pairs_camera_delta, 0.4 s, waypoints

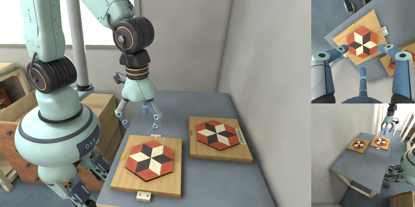R -42 52 552, 3 84 54, 93 -22 28, 80, tips 0 -48 146, 42 25 146, -42 24 146. Base. Camera 509, -2 -85 -53

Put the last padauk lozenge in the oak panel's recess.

done
